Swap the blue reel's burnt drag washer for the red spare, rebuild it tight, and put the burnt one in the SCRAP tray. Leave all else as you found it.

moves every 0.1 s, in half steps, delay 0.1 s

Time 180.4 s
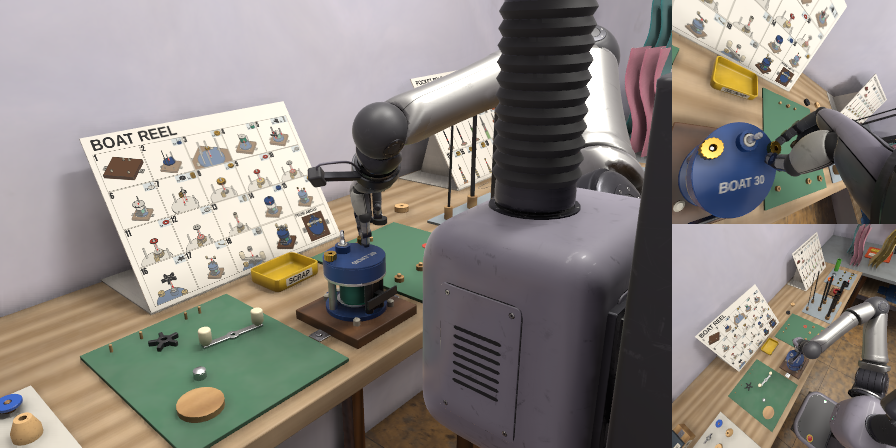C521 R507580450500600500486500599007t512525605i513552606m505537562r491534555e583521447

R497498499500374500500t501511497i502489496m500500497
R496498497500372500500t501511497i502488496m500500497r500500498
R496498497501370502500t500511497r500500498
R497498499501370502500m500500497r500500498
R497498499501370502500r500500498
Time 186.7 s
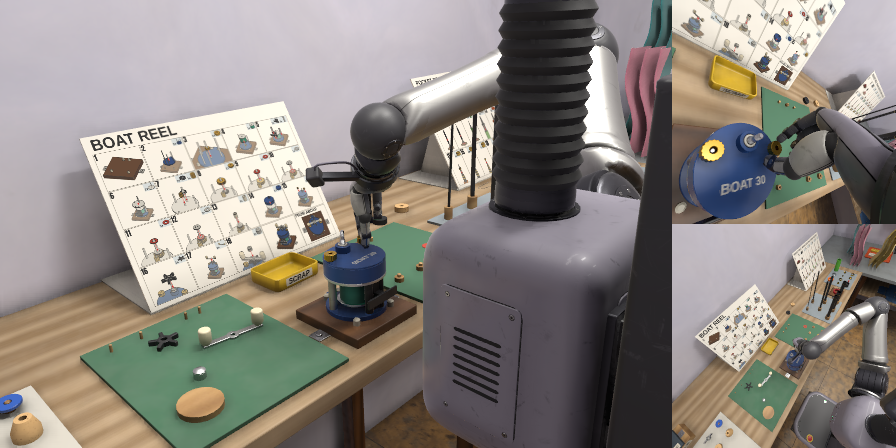C521 R507580450500600500492500600013t513522604i513557605m505537562r491534555e581520446

Ri500495500
Rt500504500i500495500
Rt500502499i500497499
Rt501506498i501493497m500500499r500500499
Rt501510497i502489496m500500497r500500498
hold
Rt501510497r500500498
R499498498499498498500m500500497r500500498
R499498498499468498500r500500498e530526507
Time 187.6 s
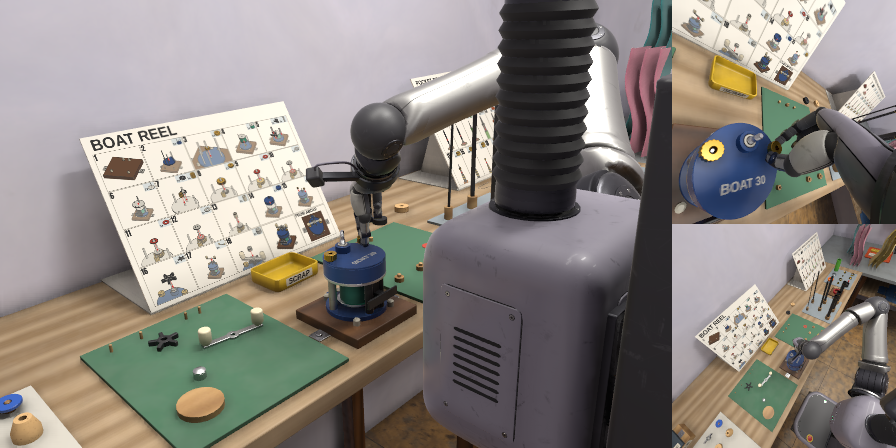C521 R507580450500600500492500600005t513526604i514552605m505537559r491534553e581520446

R497498499500428500500r500500498
R498500501500392500500i501489496m500500497r500500498
R497498499501378502500
R497498499501372502500r500501498
R496498497501372502500t500510497i502490497m500500498r500501498
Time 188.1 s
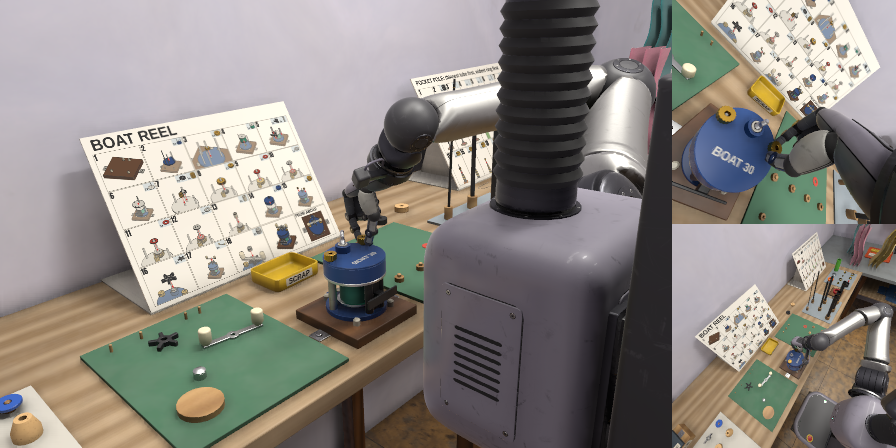C521 R507580450501600499435501576005t514526604i513551605m505537555r491534550e595532447

R497498499501370502500
R496500497501370502500
R497500499501370502500m500501499r500501499
R497498499501372502500e471488517
R496498497501372502500
